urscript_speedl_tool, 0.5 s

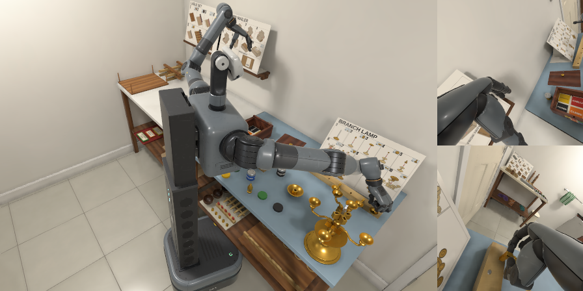R 776 917 699, 4 100 1, 45 -1 -90, 0, tips 17 35 107, 25 55 110, 6 44 65, -13 41 58. L 147 471 1471, 0 100 0, -99 0 -17, 96, tips 17 13 122, 29 -106 123, 6 -107 125, -18 -107 121. Base. Camera 966, 3 63 77, 100 -5 0

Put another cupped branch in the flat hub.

speedl(in_tool([0.006, -0.026, -0.223, 0.03, -0.02, -0.72]), a=5) # right
rq_move(255) # right
set_thumb([0.000, 0.000, 0.000]) # right
set_index([0.000, 0.000, 0.000]) # right
set_middle([0.000, 0.002, -0.003]) # right
set_ring([0.000, 0.000, 0.000]) # right
speedl(in_tool([0.000, 0.000, 0.000, 0.00, 0.00, 0.00]), a=5) # left
rq_move(0) # left
set_thumb([0.000, 0.000, 0.000]) # left
set_index([0.000, 0.000, 0.000]) # left
set_middle([0.000, 0.000, 0.000]) # left
set_ring([0.000, 0.000, 0.000]) # left
set_base([0.000, 0.000, 0.000])
